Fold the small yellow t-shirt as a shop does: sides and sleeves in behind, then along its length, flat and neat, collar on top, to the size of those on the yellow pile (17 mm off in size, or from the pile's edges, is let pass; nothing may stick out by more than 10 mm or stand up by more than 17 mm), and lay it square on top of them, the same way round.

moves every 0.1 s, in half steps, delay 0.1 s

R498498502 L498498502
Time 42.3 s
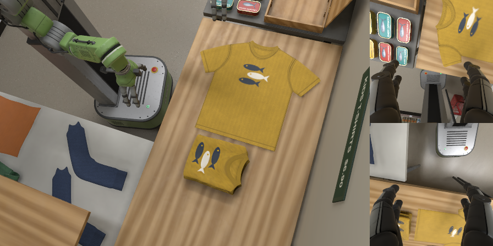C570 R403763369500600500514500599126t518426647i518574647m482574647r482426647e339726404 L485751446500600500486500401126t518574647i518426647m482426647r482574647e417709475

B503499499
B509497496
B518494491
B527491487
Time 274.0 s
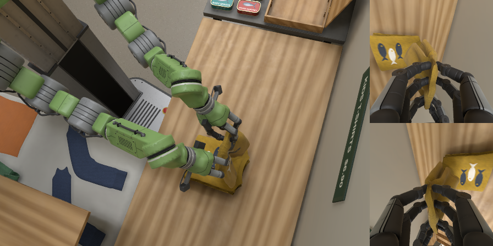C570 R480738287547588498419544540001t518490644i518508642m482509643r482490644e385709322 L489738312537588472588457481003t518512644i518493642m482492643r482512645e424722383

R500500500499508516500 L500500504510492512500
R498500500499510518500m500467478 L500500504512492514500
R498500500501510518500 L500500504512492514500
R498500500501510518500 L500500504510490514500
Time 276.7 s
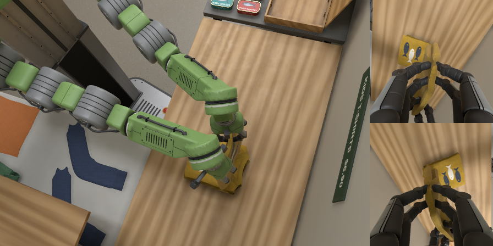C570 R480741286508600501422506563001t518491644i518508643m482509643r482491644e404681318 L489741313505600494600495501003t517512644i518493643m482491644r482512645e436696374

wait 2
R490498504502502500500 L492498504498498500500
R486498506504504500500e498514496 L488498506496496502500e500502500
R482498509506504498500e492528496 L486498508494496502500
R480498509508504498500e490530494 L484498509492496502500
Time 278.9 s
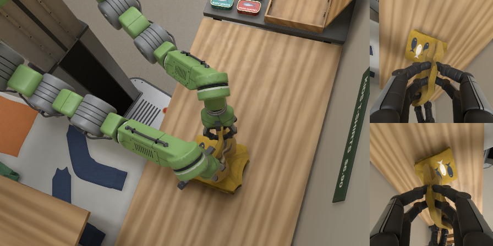C570 R473740290512598514424500566001t518491644i518508643m482509644r482491644e397692317 L481740315501598482600500504003t517512644i518493643m482491644r482512645e433708380

hold
hold
hold
hold
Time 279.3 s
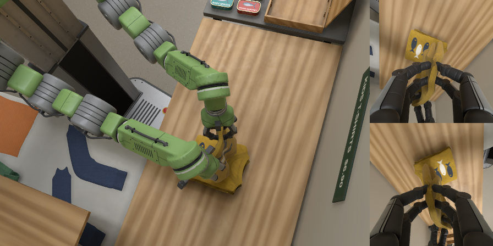C570 R473740290512598514425500566001t518491644i518508643m482509644r482491644e397692317 L481740315501598482600500504003t517512644i518493643m482491644r482512645e433708380

hold
hold
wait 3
R498498500500500498500 L500498500498500498500
R502498498498500494500 L504496498498500496500
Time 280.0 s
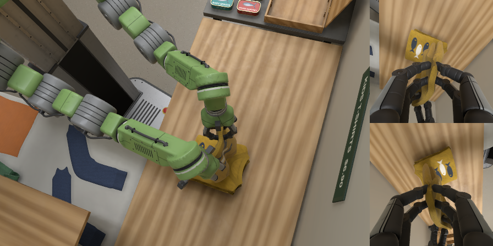C570 R473740290512598514424500566001t518491644i518508643m482509644r482491644e397692317 L481740315501598481600500504003t517512644i518493643m482491644r482512645e433708380

R508498496498500492500 L508496496496500492500
R512496494496500490500 L512496494496500488500
R514496494496500486500 L514498494496500486500
R514498492495500484500 L516498493496500486500
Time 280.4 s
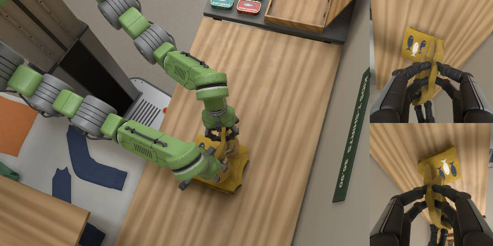C570 R476740288518598512425507565001t518491644i518508643m482509643r482491644e396695317 L484740313507597479600493504003t517512644i518493643m482491644r482512645e432710380

R516498489495502484500 L518500493494498486500
R518498491493502484500 L518498491494498486500
R516500491494500486500 L518500491495500484500
R516502491496500486500 L518500491495500484500
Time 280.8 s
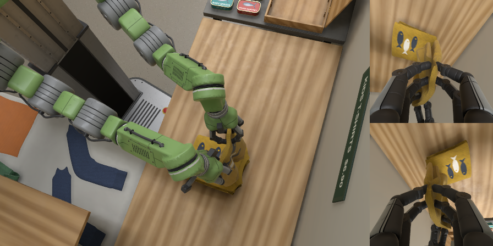C570 R480740286529595508426517565001t518490644i518508643m482509643r482490644e395699317 L489740310517595475598483505003t517512644i518493643m482491643r482512645e431712379

R516500491496500486500r500536476 L516500493494500486500
R514500494496500486500 L512500494494500488500r500462475
R510500496496500490500 L510502496496500490500
R506500498498500492500 L508500498498498492500
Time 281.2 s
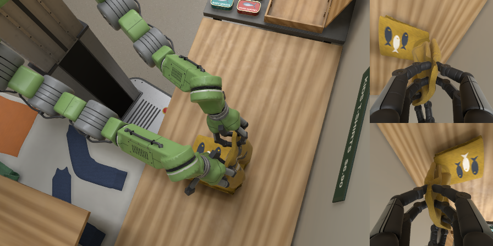C570 R484741284538592505428526564001t518490644i518508643m482509643r482490644e394703317 L493741308526592472596474505003t517512644i518493642m482492643r482512645e430715380

hold
hold
hold
hold
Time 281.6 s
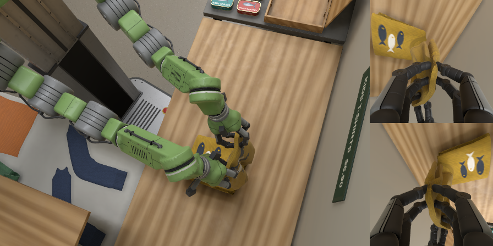C570 R485741283540591505429528564001t518490644i518508643m482509643r482490644e394703317 L494741308529591472596472506003t517512644i518493642m482492643r482512645e430715380

hold
hold
hold
hold
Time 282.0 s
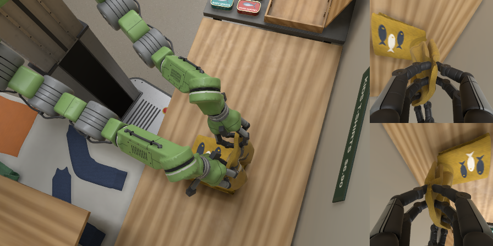C570 R485741283540591505429528564001t518490644i518508643m482509643r482490644e394703317 L494741308529591472596472506003t517512644i518493642m482492643r482512645e430715380

hold
hold
hold
hold
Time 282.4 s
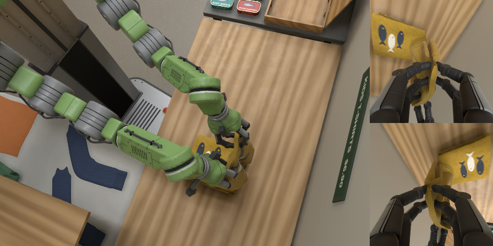C570 R485741283540591505429528564001t518490644i518508643m482509643r482490644e394703317 L494741308529591472596472506003t517512644i518493642m482492643r482512645e430715380

R498498502 L498498502
R504498500496500496500 L504498500500500496500
R510500498494500494500 L510500498500502492500
R516502495494500490500 L516500495498502488500
R520500493492498486500i500468479 L522502493497502484500
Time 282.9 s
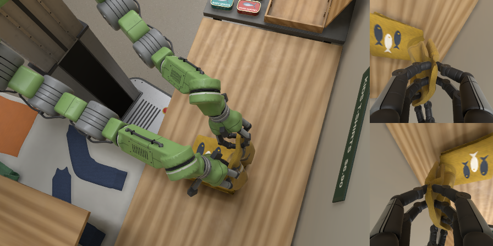C570 R488741282544590502430533563001t518490644i518507643m482509643r482490644e394705317 L496741307533590471594467505003t517512644i518493642m482492643r482512645e430716380

R524502491490498486500 L526504493497502482500
R526506491492498486500 L526506493497502482500t501474485r500461474
R526512491493500484500 L526512493495500484500
R522518491493500484500 L524518493496500486500
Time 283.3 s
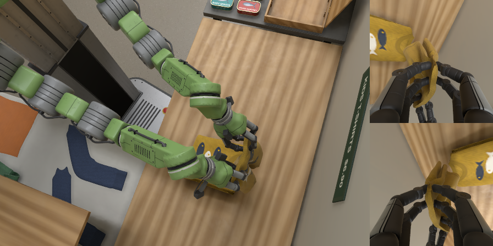C570 R495744280554584497433545559001t518490644i518507643m482508643r482490645e394707317 L503743304544584469589455505003t518512645i518493642m482492643r482513646e429718380

R516526495494500488500 L518526495496500488500
R508532498496500490500 L510532500496500490500
R498536502498500492500 L498536504496498492500
R486532506 L486534506
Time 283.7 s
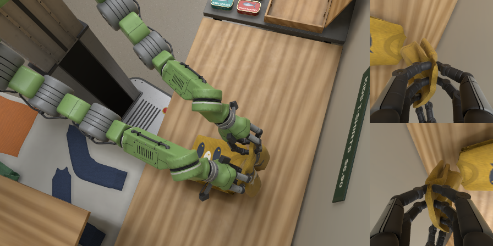C570 R497750279559581495436550558001t518490644i518507642m482508643r482490645e392713318 L506750304549581467586450506003t518512645i518494642m482492643r482513646e427722382

R476524511500502496500 L476524509
R470514511 L472512513
R464508513 L466506515
R462504515 L460508515
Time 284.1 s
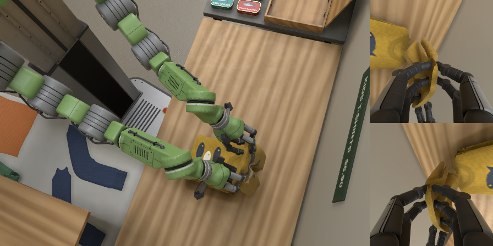C570 R491754281560580494437551558001t518490644i518507642m482508643r482490645e387721321 L500754306550580467586449506003t518512645i518494642m482492643r482513646e423728385

R460508515 L460508515500500498500
R462510515 L462508515
R464510515 L464510513
R464510515498500498500 L464510513500500498500
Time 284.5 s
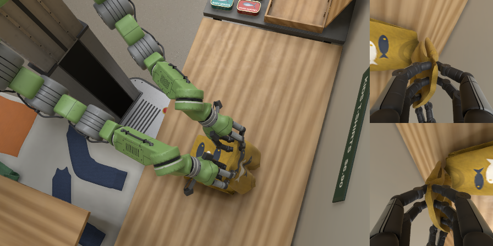C570 R483756283560580494437552558001t518490644i518507642m482508643r482490645e381728323 L492756309550580467585448506003t518512645i518494642m482492643r482513646e418734388

R464514515 L464512513
R466514513500498498500 L466514515498500498500
R468514513500498496500 L466516513498500498500i500531480
R468516513 L468518513500500498500
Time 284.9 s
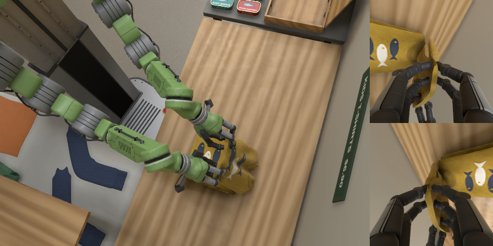C570 R476759286562578494438553557001t518490644i518507642m482508643r482490645e374734327 L485759311552579466585447506003t518512645i518494642m482493643r482513646e412739392

R466520513 L468518513500500498500
R468520511500500498500 L468520513498500496500e481526519
R468522511498500496500 L468522513e481526519
R470522513 L470524513500500498500e481520519
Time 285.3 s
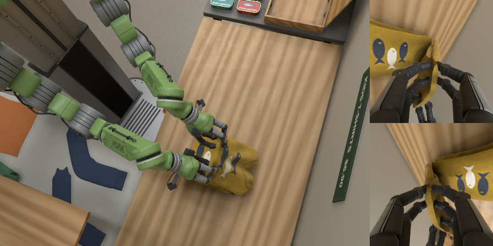C570 R469765288563577493439555557001t518490644i518507642m482508643r482490645e367740330 L477765314553577465584445507003t518512645i518494642m482493643r482513646e407744396

R472522513500500498500 L472522511500500498500e481516519
R472524511500500498500 L472524511500500498500
R472526511 L472526511498500496500
R474526511498500496500 L474528511
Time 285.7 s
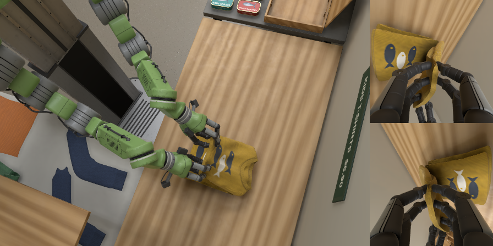C570 R463770291564576493440556557001t518490644i518507642m482508643r482490645e361745333 L472770316555576465582444507003t518512645i518494642m482493643r482513646e403748401

R474528511 L474528511
R474528511 L476526511500500498500
R476528509500500498500 L476528511498500496500
R476528509500500496500 L476528509
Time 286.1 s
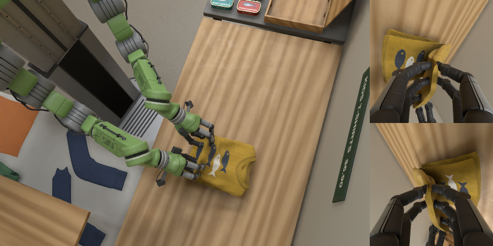C570 R458775292565575493440557556001t518490644i518507642m482508643r482490645e354748336 L467776317556575464582443507003t518513645i518494642m482493643r482513646e399751405

R476530511 L476530511
R476530511498500498500 L476528511500498498500
R480526509t501525485 L478526509
R482524509500500498500 L482524507498500498500
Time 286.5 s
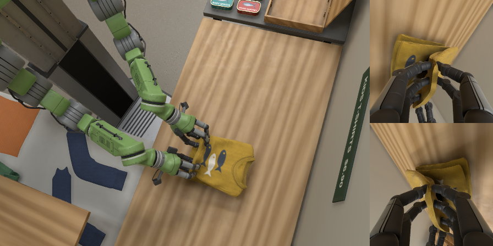C570 R454782294567574492441559556001t518490644i518507642m482508643r482490645e349751340 L462782319557574465581442508003t518513645i518494642m482493643r482513646e396753409

R486518506 L486520506
R490514504 L490514506
R494506502 L494504502
hold
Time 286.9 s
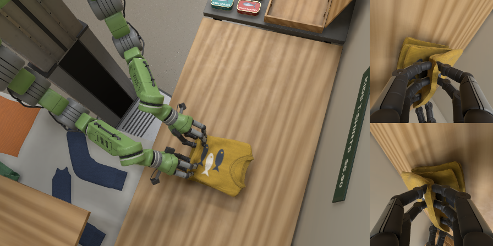C570 R452785294567574493442559556001t518490644i518507642m482508643r482490645e346752341 L460785319557574464581441508003t518513645i518494642m482493643r482513646e394754411

hold
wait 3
R502498502 L500498502
hold
L500498500
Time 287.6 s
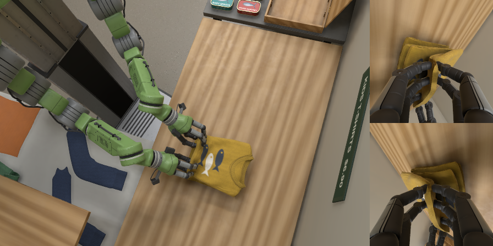C570 R452785294567574493442559556001t518490644i518507642m482508643r482490645e346752341 L461785319557574464581441508003t518513645i518494642m482493643r482513646e394754411

hold
L500498502500500498500
hold
R498500502496500498500 L498500502502500498500
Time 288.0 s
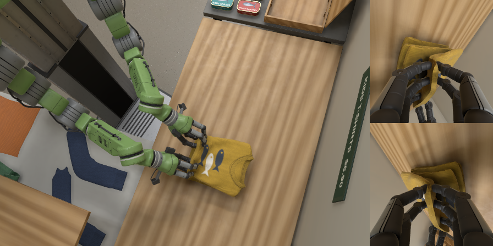C570 R452785294567574493442559556001t518490644i518507642m482508643r482490645e346752341 L461785319558573464580441508003t518513645i518494642m482493643r482513646e394754411

R496502502494498500500 L496502502504502498500
R494504502492498502500 L496504504508504496500
R494504502490496502500r500537475 L494504506510504494500
R494506504486494502500 L494504504510504494500
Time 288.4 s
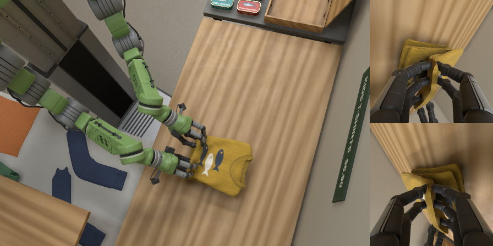C570 R451786294566574489440561551001t518490644i518507642m482508643r482490645e345753342 L460786320559574466579438503003t518513645i518494642m482493643r482513646e394754411

R494504504486494502500 L494506504512506494500
R492504504486494502500 L492506504514508494500
R492506502486494502500 L492506506514506494500
R492508504486494504500 L492506506514506496500
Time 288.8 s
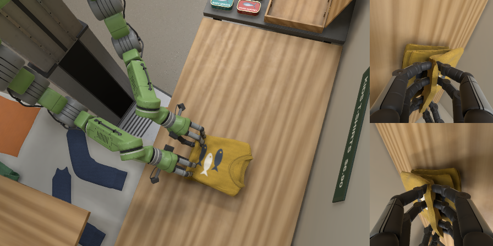C570 R450788294565574484436565541001t519490644i518507642m482508643r482490645e344753343 L459788321561574472575435492003t518513645i518494642m482493643r482513646e394754410

R492506504486494504500 L494506506514506496500
R492504504486492504500 L492506506512508496500
R492506504486492506500 L492506506512508496500
R492504504488494506500 L492504504512506496500
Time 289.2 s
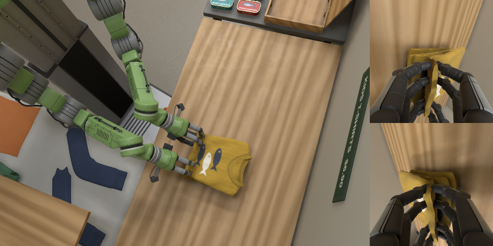C570 R449789295563575481432566532001t519490644i518507642m482508643r482490645e342754345 L458789322561575475573434483003t518513645i518494642m482493643r482513646e393754409

R492504502490494504500 L494504504512506498500
R494502502492496502500i500468479 L496504504510504498500
R496502502494496502500 L496502504506504498500
R498500502496498502500
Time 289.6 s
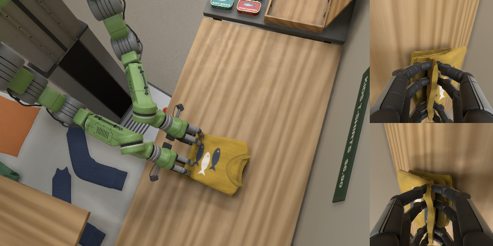C570 R447790295562575479429566525001t519490644i518507642m482508643r482490645e342754345 L457790322562575478571434476003t519513645i518494642m482493643r482513646e393753408

R498498502
hold
hold
R496498502 L496498502
R494500504 L494500502
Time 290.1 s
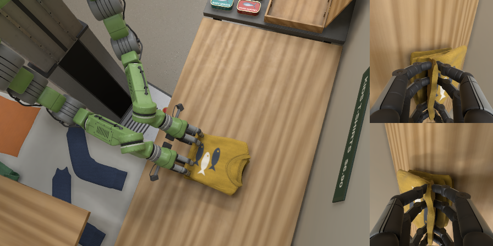C570 R447790295562576478429565525001t519490644i518507642m482508643r482490645e341754346 L456790322562575478571434475003t519513645i518494642m482493643r482513646e393753408

hold
R498498502
hold
hold
hold
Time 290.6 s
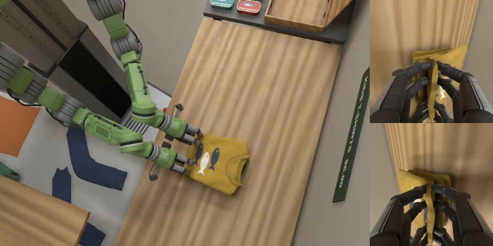C570 R447790295562576478429566525001t519490644i518507642m482508643r482490645e341754346 L456791322562575478571434475003t519513645i518494642m482493643r482513646e393753409

hold
Rt499525486i500469480m500468479r500536476
R498500502t499524487i500471482m500469481r500534478 Lm500532479
Rt500521489i500474485m500473484r500531481 Lt500476487i500528483m500530482r500463477
Rt500516492i500480490m500478489r500525487 L498500504t500479489i500524487m500525486r500468481
R496498502t500514493i500482492m500481491r500522489 L496500504t500481491i500522489m500523488r500470483
Rt500510495i500488495m500487494r500516492 Lt500485494i500515494m500517493r500476489
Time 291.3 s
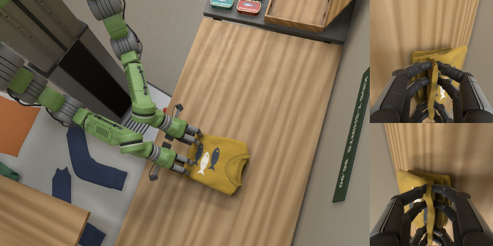C570 R447791295562576478429566525001t519490645i518507643m482508644r482489645e341754346 L456791322562575478571434475003t519513645i518494642m482493643r482513646e393754409

R496498504t500501500i500500501m500499500r500504498 L496498502t500497499i500500501m500501500r500492497
R496500504t500493501i500510503m500509502r500494501 L496498502t500504501i500489504m500491503r500503500
R496500502t500494501i500510503m500509503r500494501 L496498502t500504501i500488504m500490503r500504500
R496498502t500490501i500514502m500513502r500489501 L496498504t500508501i500485503m500487503r500508500
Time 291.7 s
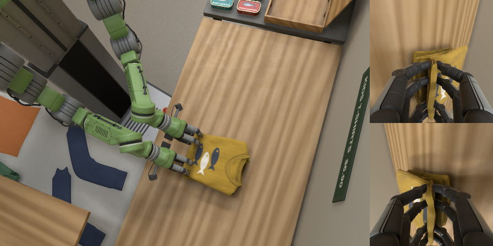C570 R446791296562576478429566525014t519484646i518514646m482515646r482485646e340755346 L455791322562575478571434475014t519516646i518486646m482485646r482516646e392754409

R496498502t500496500i500506501m500506501r500495500 L496498504t500504500i500494501m500493501r500505500
R496498504t500494500i500506500m500506500r500494500 L494498502t500506500i500494500m500494500r500506500
R494496504t500498500m500502500 L494498502t500502500i500499500m500499500r500502500
R492496504t500495500i500505500m500504500r500495500 L494498504t500505500i500495500m500496500r500505500
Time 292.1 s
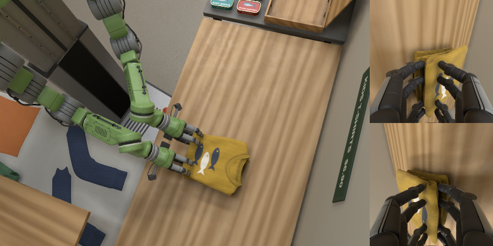C570 R445791296562576478429566525027t519478646i518522646m482522647r482479646e339755347 L454791323562575478571434475028t519522647i518478647m482478647r482522647e392754410

R490496504t500497500 L490496506t500502500i500498500m500498500r500503500
R482492509t500496500i500504500m500504500r500496500 L482492509t500504500i500496500m500496500r500504500
R474488511m500503500 L474488511
R472480513t500498500i500502500r500498500 L470478511500500502500t500503500i500497500m500497500r500503500
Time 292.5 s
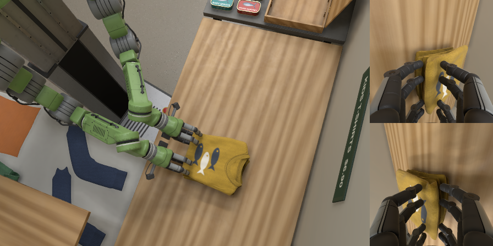C570 R442790297562576478429566525036t519474646i518526646m482526647r482474646e336755348 L452790324562575478571434475035t519526647i518475647m482474647r482526647e391754411

R474470511502500502500 L474470509502500502500
R482462507502500506500m500501500 L482464509502500506500r500501500
R490460502502500510500i500499500m500499500r500501500 L492460506504500510500t500499500i500501500m500501500r500499500
R500462498504500512500t500501500 L504460506504500512500i500501500
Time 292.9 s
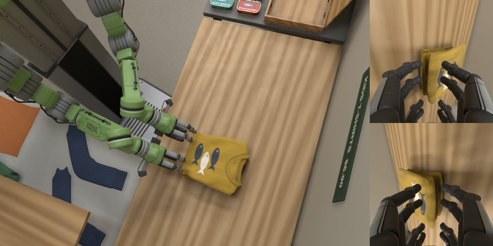C570 R437782298559578479426563526039t519472646i518527646m482527647r482473646e336754348 L447782326559578479574438474039t519528647i518472647m482472647r482528647e391753411

R508466490506500514500 L514466506504498514500
R515472482504500514500t500503499i500495499m500495499r500505499 L524472507504498514500t500499500i500501500r500499500
R517476477504500514500t500501500i500499500m500499500r500501500 L528476509504500514500i500502500m500502500r500499500
R517482479504500512500t500503500i500496499m500495499r500504499 L526482509504500510500i500501500m500501500
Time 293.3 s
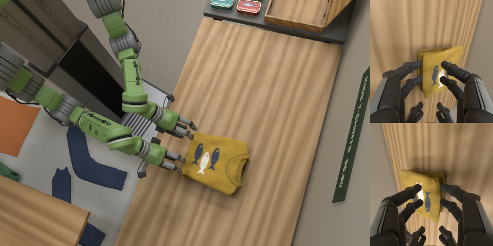C570 R440777295552583482421555527034t519474646i518525646m482525646r482475646e346750343 L450777327551584481579445473037t519527647i518473647m482473647r482527647e395750406

R513486484502500510500t500500501i500502501m500502501r500498501 L522486507504500508500
R506492492 L512494506
hold
R498498502i500501500m500501500r500499500 L498498502
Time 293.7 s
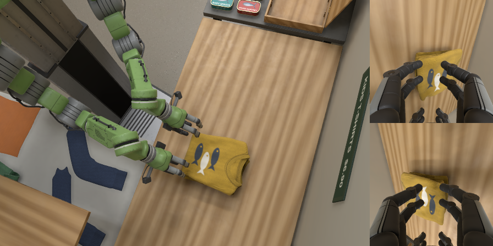C570 R442775292547587483418550528035t519475647i518526647m482526647r482474647e350748340 L454775328547587483582450471036t519526647i518474647m482474647r482526647e397749404

hold
B501500500
B508503503
B520508508
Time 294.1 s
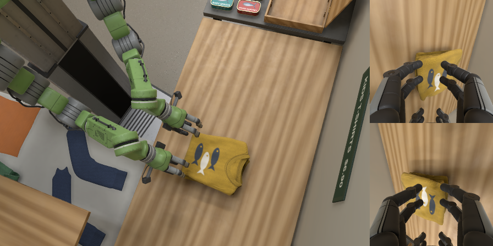C570 R443774292547586483418550528035t519475647i518526647m482526647r482474647e352748339 L455774328548586483582450472036t519526647i518474647m482474647r482526647e398749404

B531512512
B535514514
B531513513
B520509508
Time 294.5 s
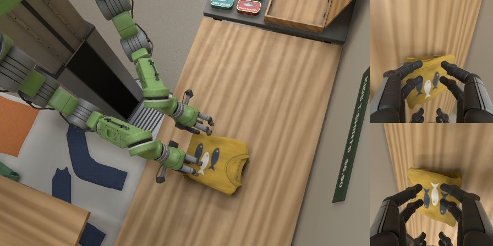C570 R460775293548587485417550525035t519475647i518526647m482526647r482474647e369748337 L471775329548587485583450474036t519526647i518474647m482474647r482526647e412749403

hold
hold
hold
hold
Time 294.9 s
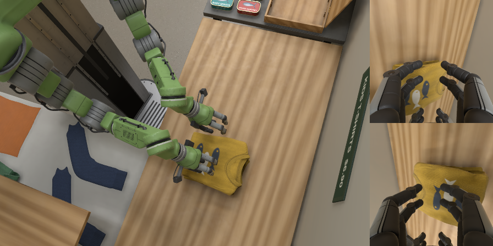C570 R463774294548586485417551524035t519475647i518526647m482526647r482474647e370748337 L473774330548586485583449475036t519526647i518474647m482474647r482526647e413749404

hold
hold
hold
hold
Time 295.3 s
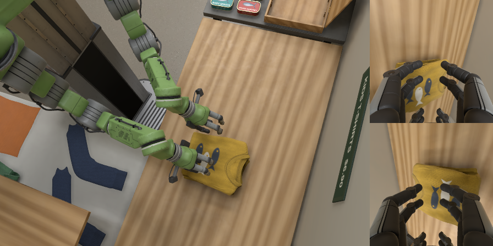C570 R465775293548587485417550525035t519475647i518526647m482526647r482474647e371748337 L476775329548587486583450475036t519526647i518474647m482474647r482526647e414749403

hold
hold
R498498490500500502500 L502498500500500502500
R501500476502502506500 L512500498502502506500t500499500r500499500
